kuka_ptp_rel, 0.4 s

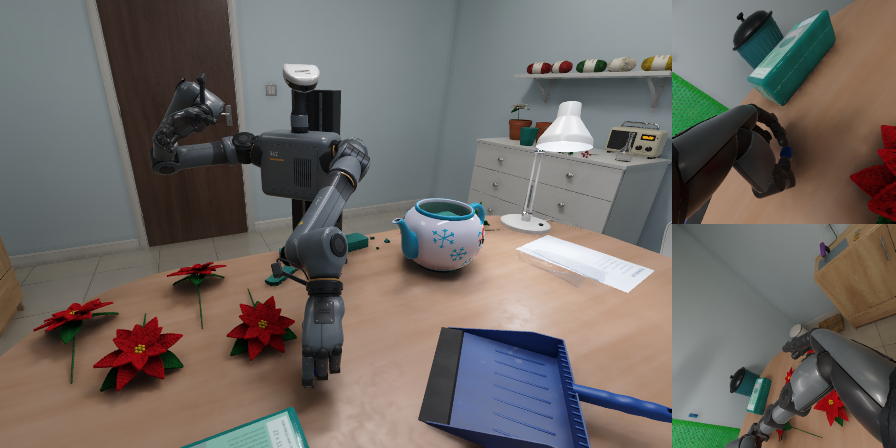R joints 59 59 -12 123 -128 79 -43, 544 -55 376, 57 81 -15, 77 -59 -25, 96, tips 17 -13 122, 29 106 124, 6 107 125, -18 107 121. L joints 94 40 -132 39 116 -35 43, 812 398 13, 3 1 -100, -92 -40 -3, 7, tips 17 -29 107, 25 -61 109, 6 -44 67, -13 -41 59. Torso joints 446. Camera 1214 577 477, -87 -32 -38, -35 94 2

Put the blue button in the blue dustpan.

R: PTP_REL {A1 0.20, A2 -0.16, A3 -0.23, A4 -0.25, A5 -0.09, A6 -0.01, A7 -0.08}
L: PTP_REL {A1 12.11, A2 13.02, A3 -11.09, A4 25.56, A5 -40.00, A6 7.48, A7 43.02}
L: GRIP(0.0)
L: SET_index({index_x 0.0, index_y 1.2, index_z -0.3})
L: SET_middle({middle_x 0.0, middle_y -1.0, middle_z -0.8})
L: SET_ring({ring_x -0.1, ring_y -0.9, ring_z -0.9})
